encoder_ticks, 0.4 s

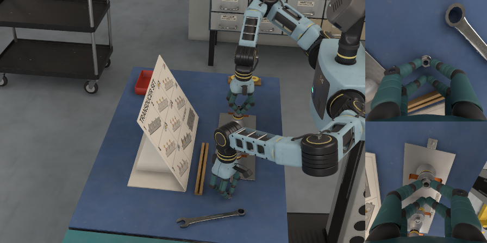R joints -59 145 65 122 -71 73 73, 368 -92 90, 0 -1 -100, -99 -10 0, 12, tips 19 -14 131, 19 15 131, -19 6 128, -19 -7 128. L joints 113 61 -125 113 -85 73 100, 438 268 15, 0 0 -100, 61 79 0, 13, tips 18 14 131, 19 -15 131, -19 -6 128, -19 7 128. Torso joints 591. Base. Camera 565 1517 1164, 1 -82 -58, -100 -2 2
1380,3694,2792,3442,1237,2878,2877,12,19,-14,131,19,15,131,-19,6,128,-19,-7,128,3338,2738,625,3330,1079,2873,3189,13,18,14,131,19,-15,131,-19,-6,128,-19,7,128,591,0,0,2048

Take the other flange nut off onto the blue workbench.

1388,3679,2790,3471,1236,2877,2496,0,19,-5,127,19,3,126,-19,2,126,-19,-3,126,3338,2738,625,3330,1078,2873,3189,0,18,5,128,19,-3,126,-19,-2,127,-19,4,127,591,0,0,2048
